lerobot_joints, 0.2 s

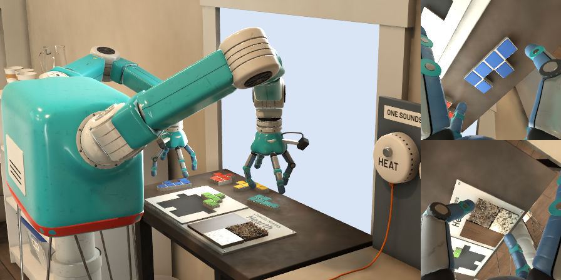R joints 121 67 -119 116 -66 63 70, 410 -253 162, 0 0 -100, -97 24 0, 61, tips 0 -37 123, 96 0 108, 0 37 123, -96 0 108. L joints 81 69 -87 122 -92 73 -113, 385 257 56, -1 1 -100, -100 4 1, 115, tips 0 64 123, 94 0 111, 0 -64 123, -96 0 109. Torso joints 433. Base. Camera -405 -1605 699, 43 87 -26, 89 -45 -2
{"right_j1.pos": 121.3, "right_j2.pos": 67.5, "right_j3.pos": -119.1, "right_j4.pos": 116.0, "right_j5.pos": -65.6, "right_j6.pos": 62.7, "right_j7.pos": 70.1, "right_grip.pos": 48, "right_thumb_x.pos": 0.0, "right_thumb_y.pos": -37.0, "right_thumb_z.pos": 122.8, "right_index_x.pos": 96.1, "right_index_y.pos": 0.0, "right_index_z.pos": 108.4, "right_middle_x.pos": 0.0, "right_middle_y.pos": 37.3, "right_middle_z.pos": 123.0, "right_ring_x.pos": -96.1, "right_ring_y.pos": 0.0, "right_ring_z.pos": 108.4, "left_j1.pos": 81.4, "left_j2.pos": 68.6, "left_j3.pos": -87.4, "left_j4.pos": 121.5, "left_j5.pos": -92.0, "left_j6.pos": 73.1, "left_j7.pos": -112.7, "left_grip.pos": 91, "left_thumb_x.pos": 0.0, "left_thumb_y.pos": 64.0, "left_thumb_z.pos": 123.2, "left_index_x.pos": 93.6, "left_index_y.pos": 0.0, "left_index_z.pos": 110.9, "left_middle_x.pos": 0.0, "left_middle_y.pos": -63.9, "left_middle_z.pos": 123.1, "left_ring_x.pos": -95.7, "left_ring_y.pos": 0.0, "left_ring_z.pos": 108.9, "t1.pos": 433.1, "forward.pos": 0.0, "left.pos": 0.0, "turn_left.pos": 0.0}

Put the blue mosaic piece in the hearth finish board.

{"right_j1.pos": 121.3, "right_j2.pos": 67.3, "right_j3.pos": -119.1, "right_j4.pos": 115.9, "right_j5.pos": -65.6, "right_j6.pos": 62.7, "right_j7.pos": 70.3, "right_grip.pos": 48, "right_thumb_x.pos": 0.0, "right_thumb_y.pos": -37.0, "right_thumb_z.pos": 122.7, "right_index_x.pos": 96.0, "right_index_y.pos": 0.0, "right_index_z.pos": 108.5, "right_middle_x.pos": 0.0, "right_middle_y.pos": 37.0, "right_middle_z.pos": 122.9, "right_ring_x.pos": -96.0, "right_ring_y.pos": 0.0, "right_ring_z.pos": 108.5, "left_j1.pos": 80.8, "left_j2.pos": 68.2, "left_j3.pos": -87.6, "left_j4.pos": 121.4, "left_j5.pos": -92.9, "left_j6.pos": 72.7, "left_j7.pos": -112.3, "left_grip.pos": 91, "left_thumb_x.pos": 0.0, "left_thumb_y.pos": 63.9, "left_thumb_z.pos": 123.3, "left_index_x.pos": 95.7, "left_index_y.pos": 0.0, "left_index_z.pos": 108.7, "left_middle_x.pos": 0.0, "left_middle_y.pos": -64.7, "left_middle_z.pos": 123.5, "left_ring_x.pos": -95.8, "left_ring_y.pos": 0.0, "left_ring_z.pos": 108.6, "t1.pos": 433.1, "forward.pos": 0.0, "left.pos": 0.0, "turn_left.pos": 0.0}
